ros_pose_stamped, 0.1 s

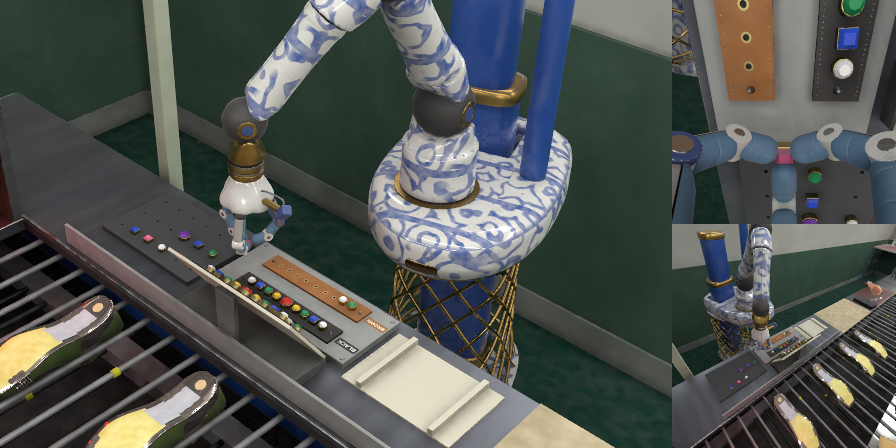R 351 -241 40, -2 -2 -100, 67 -74 0, 11, tips 0 -14 132, 12 7 132, -12 7 132. Base. Camera 1563 471 1068, -75 -34 -57, -42 91 2
pose: {position: {x: 0.3508, y: -0.2409, z: 0.0401}, orientation: {x: 0.933, y: 0.360, z: -0.011, w: 0.007}}
gripper: {position: 0.0114}
thumb: {thumb_x: 0.0000, thumb_y: -0.0137, thumb_z: 0.1323}
index: {index_x: 0.0121, index_y: 0.0069, index_z: 0.1323}
middle: {middle_x: -0.0117, middle_y: 0.0068, middle_z: 0.1323}
base: {forward: 0.0000, left: 0.0000, turn_left: 0.000}

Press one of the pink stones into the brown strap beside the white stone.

pose: {position: {x: 0.3593, y: -0.1903, z: 0.0404}, orientation: {x: 0.933, y: 0.360, z: -0.007, w: -0.001}}
gripper: {position: 0.0000}
thumb: {thumb_x: 0.0000, thumb_y: -0.0053, thumb_z: 0.1259}
index: {index_x: 0.0001, index_y: -0.0002, index_z: 0.1224}
middle: {middle_x: -0.0002, middle_y: 0.0002, middle_z: 0.1238}
